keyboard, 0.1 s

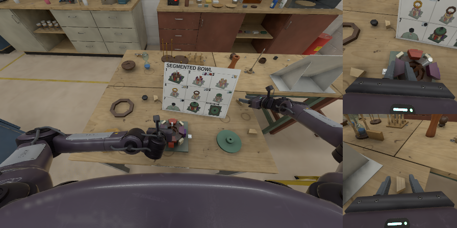R 493 588 521, -36 56 74, 90 0 44, 51. L -48 543 277, 4 69 72, 100 0 -6, 26. Base. Head 0 56. Camera 642, 0 83 56, 100 0 0

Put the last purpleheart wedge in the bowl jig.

R> a1 f6 w2 L> f3 x25
